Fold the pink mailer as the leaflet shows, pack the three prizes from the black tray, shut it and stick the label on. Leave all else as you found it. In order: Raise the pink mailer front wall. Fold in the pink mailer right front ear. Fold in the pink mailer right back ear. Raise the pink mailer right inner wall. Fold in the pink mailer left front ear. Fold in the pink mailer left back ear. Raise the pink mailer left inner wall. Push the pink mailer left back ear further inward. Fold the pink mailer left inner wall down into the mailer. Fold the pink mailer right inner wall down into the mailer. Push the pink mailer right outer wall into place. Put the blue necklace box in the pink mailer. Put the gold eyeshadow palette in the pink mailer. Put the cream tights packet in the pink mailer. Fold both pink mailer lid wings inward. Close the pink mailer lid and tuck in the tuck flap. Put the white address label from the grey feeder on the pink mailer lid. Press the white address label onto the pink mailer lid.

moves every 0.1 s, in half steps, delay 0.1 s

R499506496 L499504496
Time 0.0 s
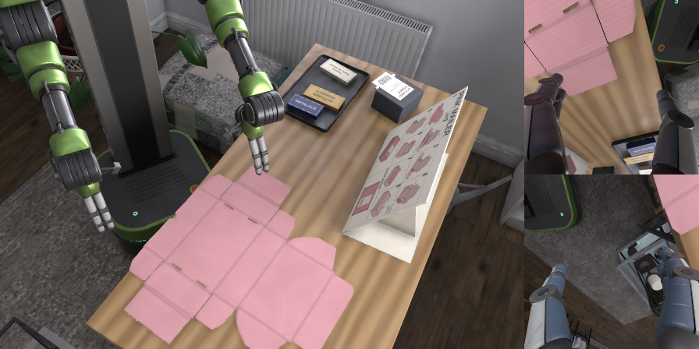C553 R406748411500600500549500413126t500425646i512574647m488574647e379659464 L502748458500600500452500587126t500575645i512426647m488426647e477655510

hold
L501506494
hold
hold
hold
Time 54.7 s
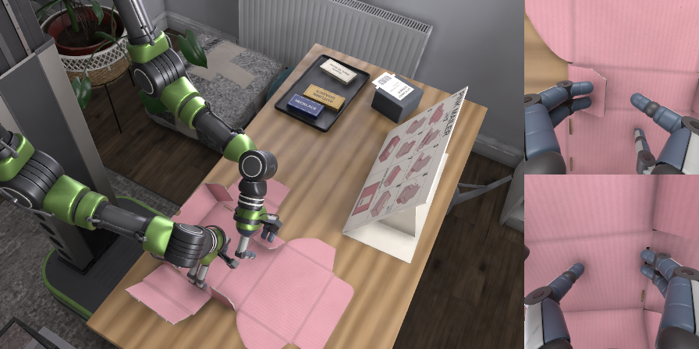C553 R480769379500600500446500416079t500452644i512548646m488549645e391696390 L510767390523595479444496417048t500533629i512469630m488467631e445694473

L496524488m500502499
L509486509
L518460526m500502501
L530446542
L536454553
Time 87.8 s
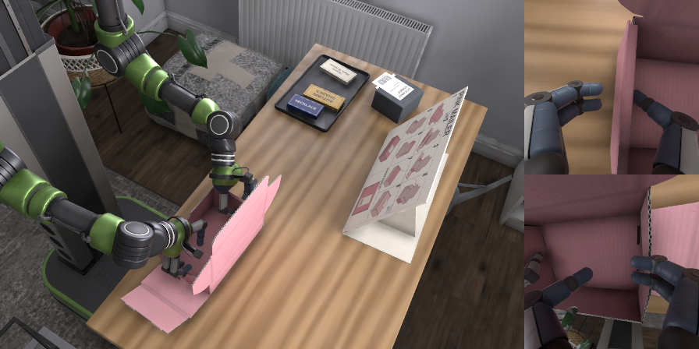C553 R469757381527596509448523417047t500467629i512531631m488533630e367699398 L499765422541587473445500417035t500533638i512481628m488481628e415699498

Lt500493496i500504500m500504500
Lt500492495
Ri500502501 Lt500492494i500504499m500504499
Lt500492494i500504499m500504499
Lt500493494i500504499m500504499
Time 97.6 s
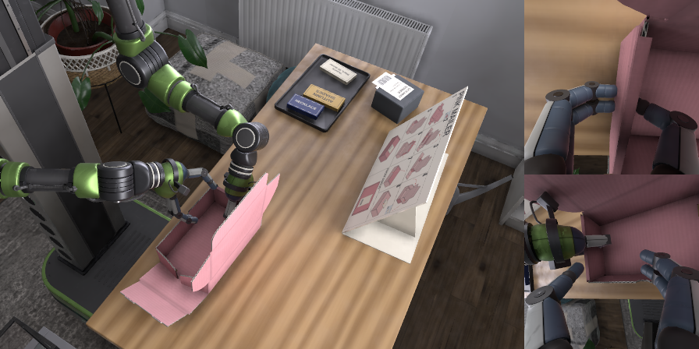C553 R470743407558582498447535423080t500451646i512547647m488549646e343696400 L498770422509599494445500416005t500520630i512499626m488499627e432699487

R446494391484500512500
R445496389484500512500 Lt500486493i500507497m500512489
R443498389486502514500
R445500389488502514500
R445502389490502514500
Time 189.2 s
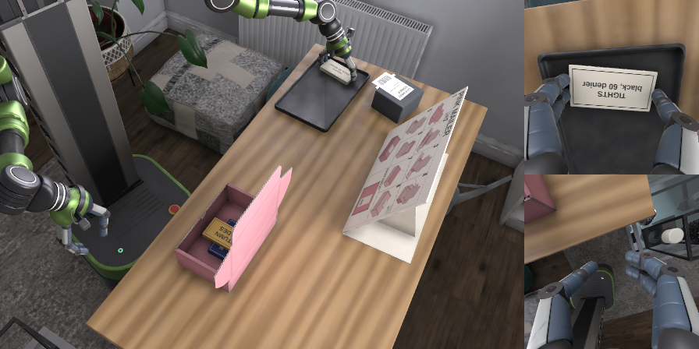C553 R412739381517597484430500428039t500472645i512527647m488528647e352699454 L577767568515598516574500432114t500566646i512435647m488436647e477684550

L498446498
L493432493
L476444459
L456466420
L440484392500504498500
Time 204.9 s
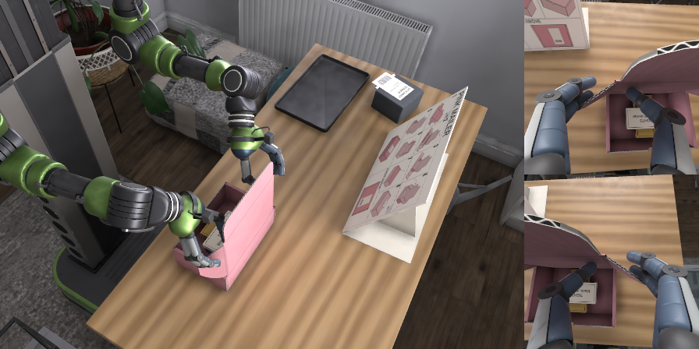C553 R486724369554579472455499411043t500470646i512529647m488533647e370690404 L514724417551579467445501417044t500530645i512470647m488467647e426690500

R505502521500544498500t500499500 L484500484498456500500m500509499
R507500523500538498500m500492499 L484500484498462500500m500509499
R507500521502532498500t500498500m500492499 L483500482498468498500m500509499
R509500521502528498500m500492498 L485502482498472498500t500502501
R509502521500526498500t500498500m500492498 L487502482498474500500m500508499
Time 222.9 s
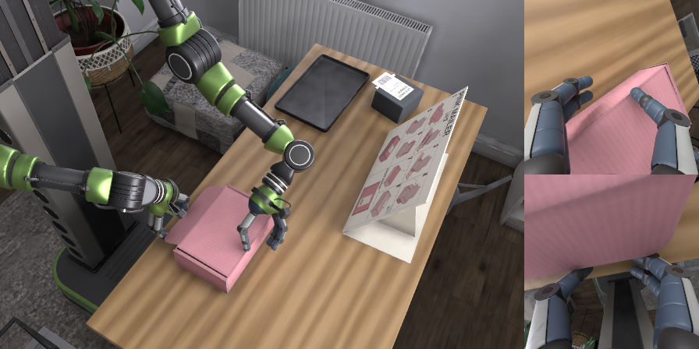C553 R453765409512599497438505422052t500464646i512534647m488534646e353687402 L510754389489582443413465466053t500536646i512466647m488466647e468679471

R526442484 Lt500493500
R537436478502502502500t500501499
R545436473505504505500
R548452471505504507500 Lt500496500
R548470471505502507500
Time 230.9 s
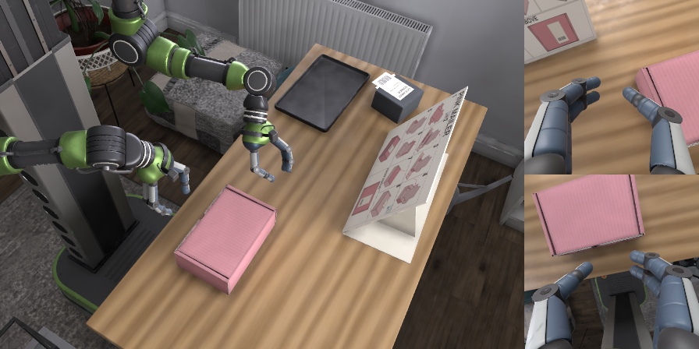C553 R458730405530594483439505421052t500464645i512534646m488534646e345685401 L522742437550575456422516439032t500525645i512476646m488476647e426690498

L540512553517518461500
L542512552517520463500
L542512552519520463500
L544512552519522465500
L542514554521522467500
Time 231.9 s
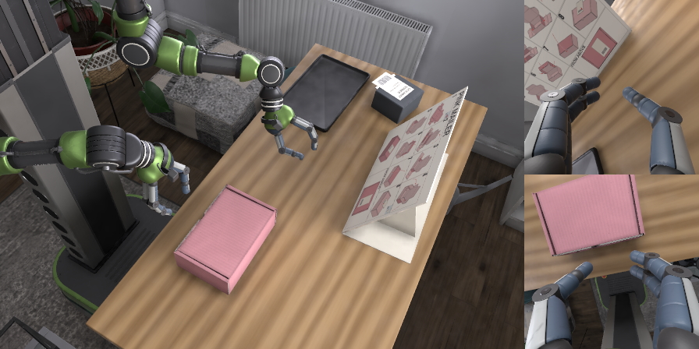C553 R458730405530594483439505421052t500464645i512534646m488534646e345685401 L542747460569554452431569478032t500525645i512476646m488476647e431690497

L542512552527528476500
L542510552525530478500
L542510551525532480500
L542508551525532480500
L542508551526532482500
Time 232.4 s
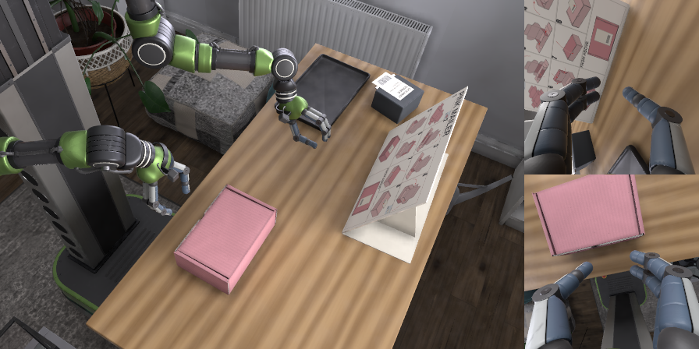C553 R458730405530594483439505421052t500464645i512534646m488534646e345685401 L553749472566550445445583510032t500525645i512476646m488476647e442690497

L541510549526534484500
L541510549527534488500
L544510550527532490500
L556512567519522493500
L564514578
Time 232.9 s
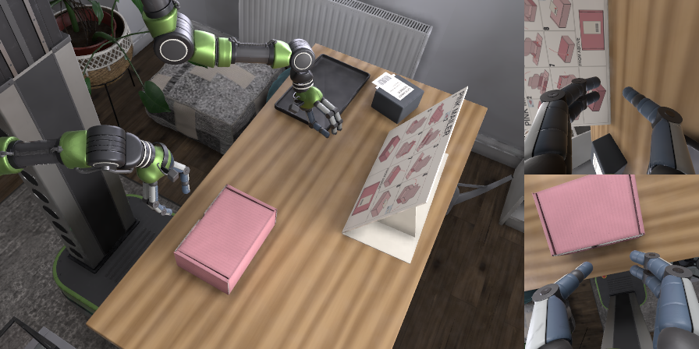C553 R458730405530594483439505421052t500464645i512534646m488534646e345685401 L562751482558554439459584536032t500525645i512476646m488476647e453688499

L549510562
L525504533
hold
hold
hold
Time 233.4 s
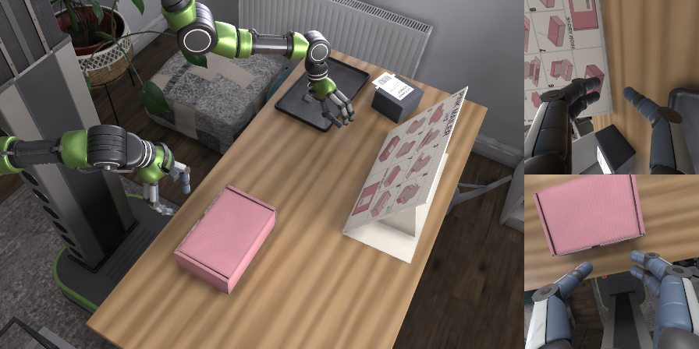C553 R458730405530594483439505421052t500464645i512534646m488534646e345685401 L571753493555556438463583542032t500525645i512476646m488476647e465684503

L498500498500500500500
hold
B500503500
B500510500
B500521500
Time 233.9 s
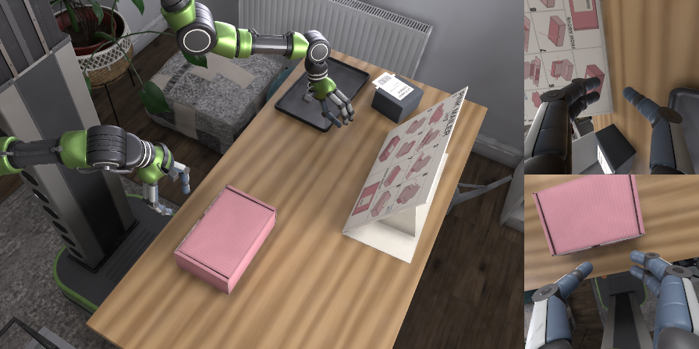C553 R458730405530594483439505421052t500464645i512534646m488534646e345685401 L571752493556556439463583542032t500525645i512476646m488476647e465684504

B500531500
B499541499
B499549499
B499554500
B500557500
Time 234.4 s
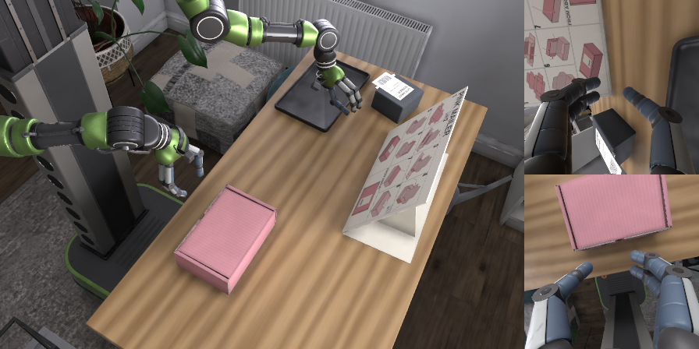C553 R467730421530594483439505421052t500464645i512534646m488534646e354685417 L580752508555556439463583542032t500525645i512476646m488476647e474684520

B500558499
B500556499
B499553500
B499548500
B499541500
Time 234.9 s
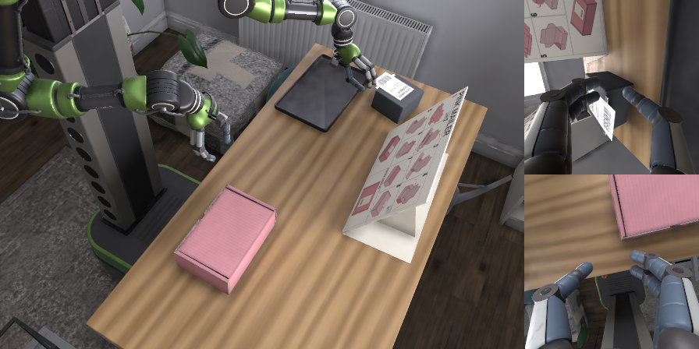C553 R482730448529594483439504421052t500464645i512534646m488534646e368685444 L595753536555556438462583542032t500525645i512476646m488476647e489684546

B500531500
B500521500
B500510500
hold
hold
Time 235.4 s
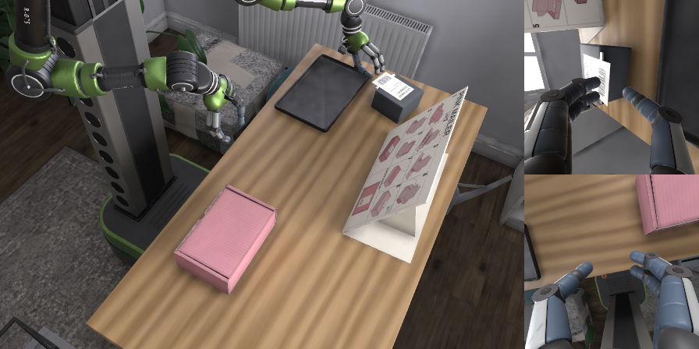C553 R490730462529594482439504421052t500464645i512534646m488534646e376684458 L603753550555556438462583541032t500525645i512476646m488476647e496684560

hold
hold
hold
hold
hold
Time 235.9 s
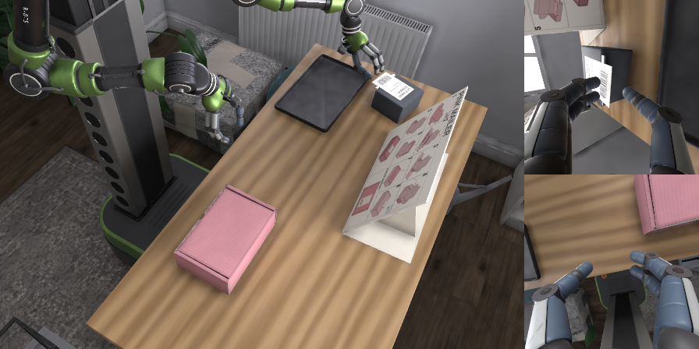C553 R489730461530594483439505421052t500464645i512534646m488534646e375684458 L602752548555556438463583542032t500525645i512476646m488476647e495684559

hold
hold
hold
hold
L507506503500496500500 B500500500
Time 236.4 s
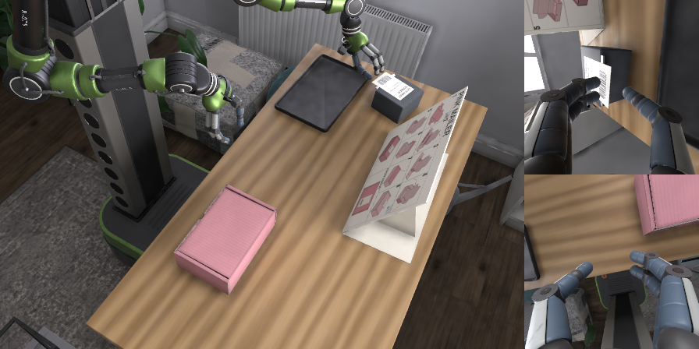C553 R489730461530594483439505421052t500464645i512534646m488534646e375685457 L602753549555556438463583542032t500525645i512476646m488476647e496684559

R495502497 L517512504500492500500
L523512495
L522506483
L521502477
L521500477
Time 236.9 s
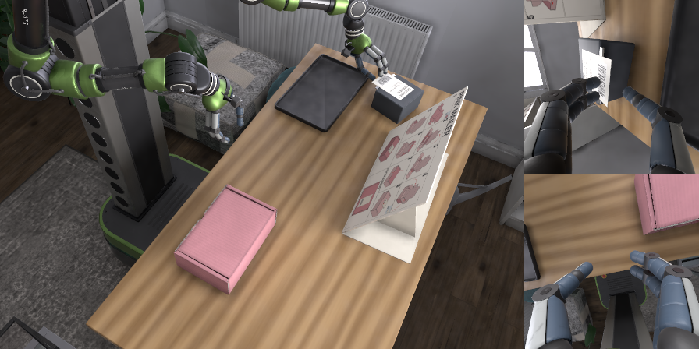C553 R489730461530594483439505421052t500464645i512534646m488534646e375684457 L606754548557556440461583540032t500525645i512476646m488476647e499682559

hold
L505500493
hold
hold
hold
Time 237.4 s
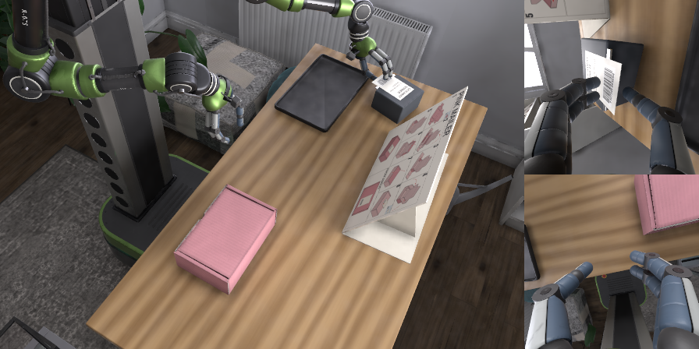C553 R489730461530594483439505421052t500464645i512534646m488534646e375684457 L609754545557556440461583540032t500525645i512476646m488476647e502681559

hold
hold
L495500497
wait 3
Lt500497500i500504500m500504500
Lt500496500i500505500m500505500
Lm500505500
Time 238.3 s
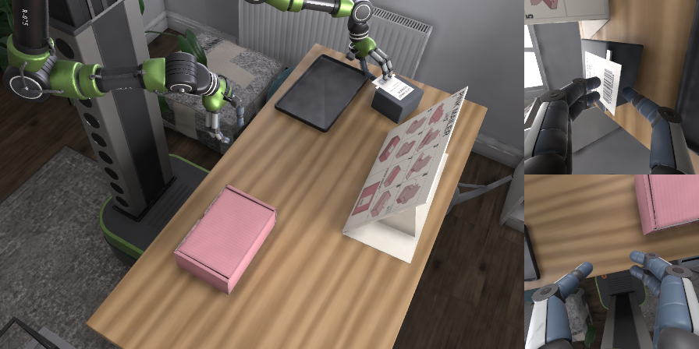C553 R489730461530594483439505421052t500464645i512534646m488534646e375684457 L609754545557556440461583540029t500523645i512478647m488477647e502681559

Lt500496500i500505500m500505500
Lt500496501i500505500m500505500
Li500505500m500505500
Lt500496500i500505500m500505500
Lt500495500i500505500m500505500
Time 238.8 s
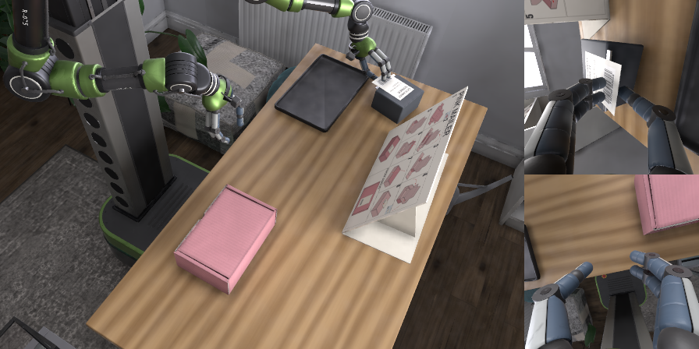C553 R489730461530594483439505421052t500464645i512534646m488534646e375684457 L609754545557556440461583540016t500518646i512485647m488485647e502681559

Lt500494500i500505500m500505500
Lt500495500i500505500m500505500
Lt500495500i500505500m500505500
Lt500495500i500501500m500501500
Lt500495500
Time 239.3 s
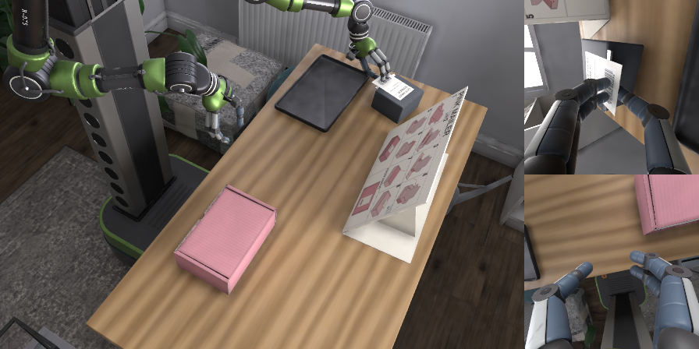C553 R489730461530594483439505421052t500464645i512534646m488534646e375684457 L609754545557556440461583540004t500511646i512490647m488490647e502681559

Lt500496498i500505498m500505498
Lt500493495i500509496m500510496
L498500498t500489494i500513495m500513495
Lt500490495
hold
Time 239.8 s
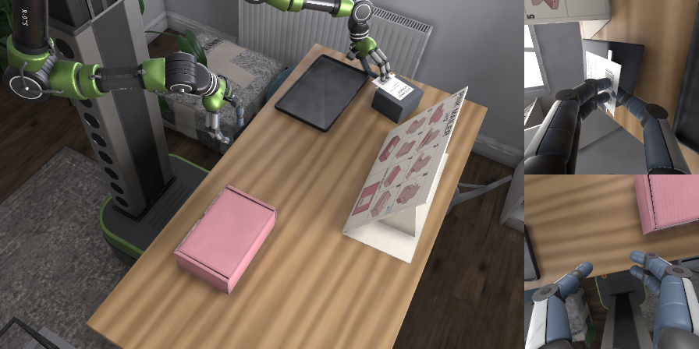C553 R489730461530594483439505421052t500464645i512534646m488534646e375684457 L609754545558556440461583540000t500507644i512491646m488491647e502681559

L496502501i500510496
L496492501
L496478501
L496460501
L494446501i500510496
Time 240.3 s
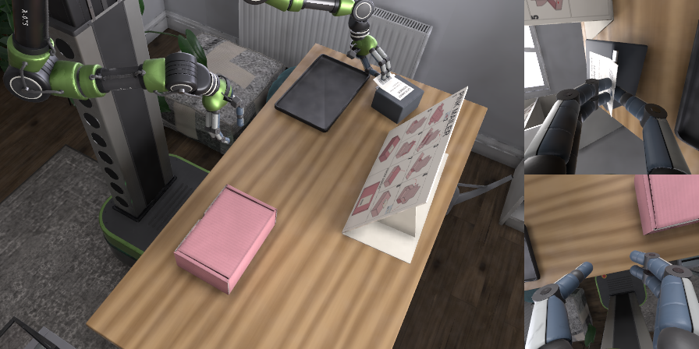C553 R489730461530594483439505421052t500464645i512534646m488534646e375684457 L609751545557556440461583540000t500506644i512493646m488493646e501682558

L494430501
L496422499
L498412498
L500414498
L498438498
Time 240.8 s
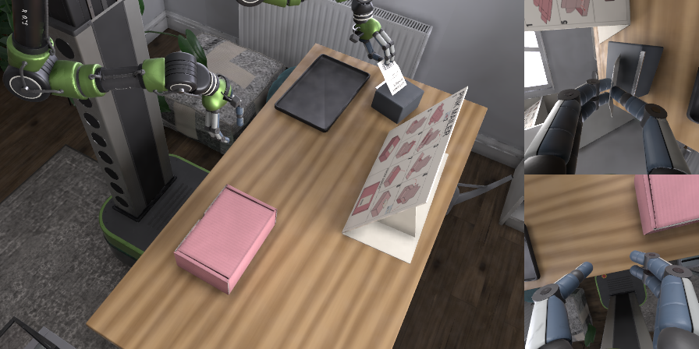C553 R489730461530594483439505421052t500464645i512534646m488534646e375684457 L608735545558556441461583540000t500506644i512494646m488493646e498683558

hold
hold
hold
hold
R519492467504500499500t500508500i500492500m500492500 L469490466
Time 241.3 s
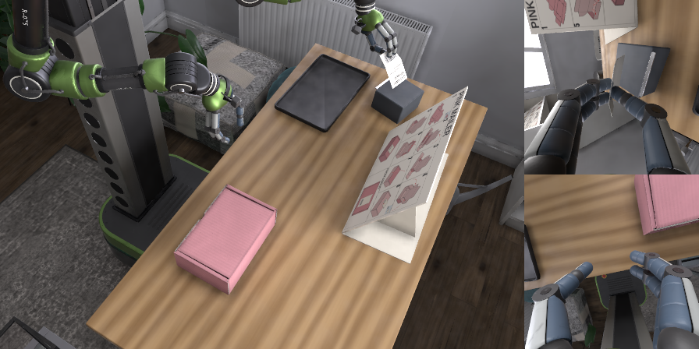C553 R489730461530594483439505421052t500464645i512534646m488534646e375684457 L608729545557556440461583540000t500506644i512494646m488493646e497683558

R541480437510500501500t500512500i500488500m500488500 L438482434
R556472413518498497500i500488500m500488500 L414478409502494500500
R559472408524496497500t500502500i500498500m500498500 L409476404502490500500
R559472406527490492500t500509497i500493498m500493498 L407476402502486502500
R559472408527484490500t500501500i500499500m500499500 L409476404500486502500
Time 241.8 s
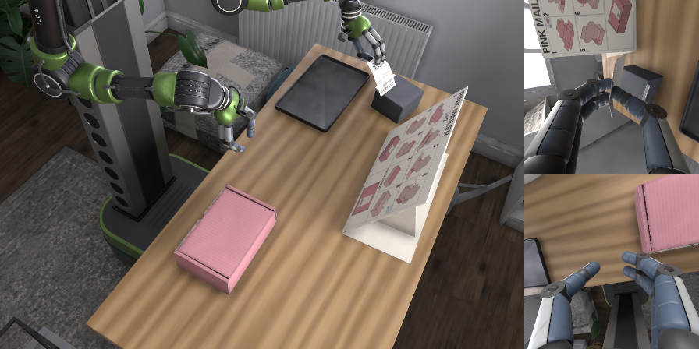C553 R499726447531595494440515421032t500474645i512523646m488524646e388688463 L594725530560557444459582540000t500506644i512494646m488493646e484688553

R556474413526478486500t500509498i500492498m500492498 L409478406500486502500
R553476418524476484500t500499502i500500501m500500501 L409478406500488502500
R546478425524474482500t500504499i500497499m500497499 L409478406501490504500
R542478429522476485500t500511497i500491498m500491498 L409476406503492504500
R544478429518480487500t500499501i500502501m500501501 L409476406500492502500
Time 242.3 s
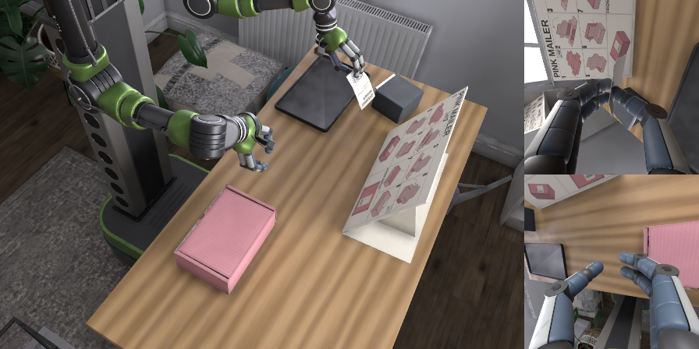C553 R512720429540590519457537417020t500481644i512518645m488519645e410690455 L575720509564559451453581536000t500506644i512494646m488493646e466690552

R544478431513484490500 L409476404500494502500
R531486451507490493500m500506502 L409478406500494502500
Rt500496501 L409478406t500493497m500510495
L409476406500496500500
R496500501 L408476406
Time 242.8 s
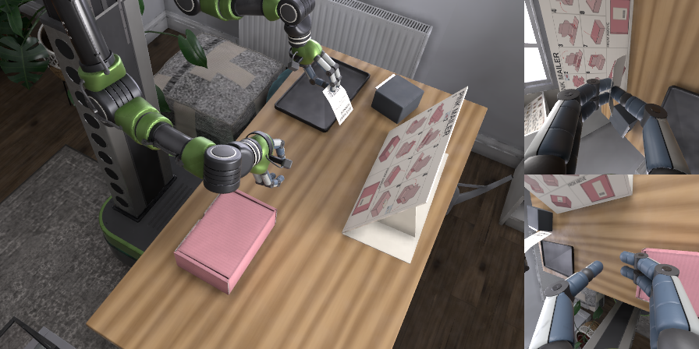C553 R519716418543585530468546417024t500479645i512520647m488520647e424688443 L555715488566561455450579535000t500506644i512494646m488493646e459690555

L408476406500496498500
L409478406498496498500
L411478404498494498500
L411478404498494498500
L409478404498494498500i500510495
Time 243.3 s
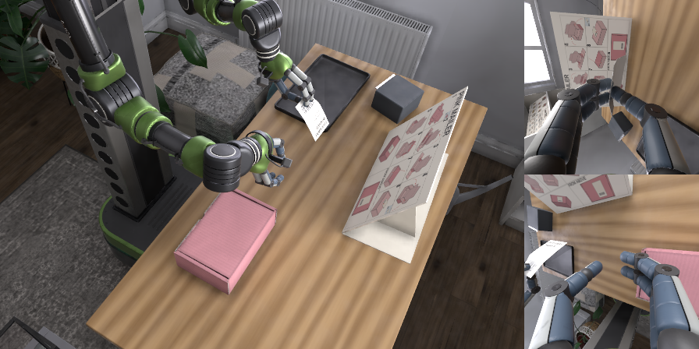C553 R519716418543585530468545417025t500478645i512520647m488520647e424688443 L533709465569559459450581532000t500506644i512494646m488494646e462690553

L409478404498494498500
L409478404498496500500
L414478411
L438486438
L467494470
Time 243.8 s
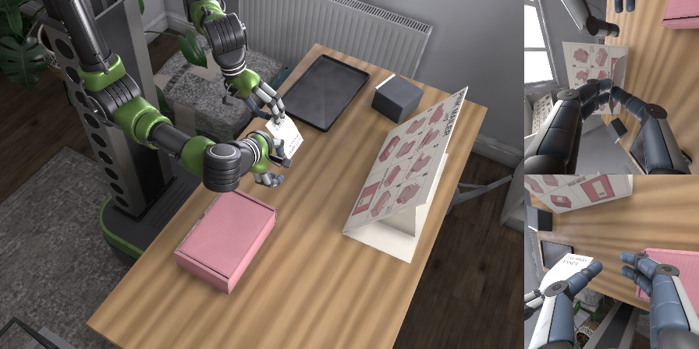C553 R519716418543585530468545417025t500478645i512520647m488520647e424688443 L516704447571558460449581529000t500506644i512494646m488494646e465690542

hold
hold
hold
hold
hold
